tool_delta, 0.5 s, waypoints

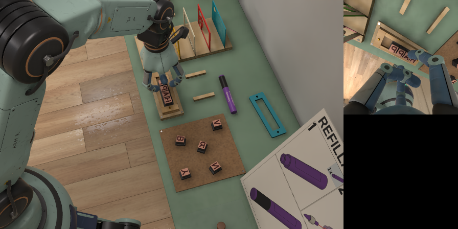R -86 892 635, 0 100 -1, 27 -1 -96, 36, tips 0 29 102, 22 12 146, -22 13 147. Base. Camera 963, -6 86 51, 100 7 0

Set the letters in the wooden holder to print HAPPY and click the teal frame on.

R487700500501499496499t500500500i500500500m499500500
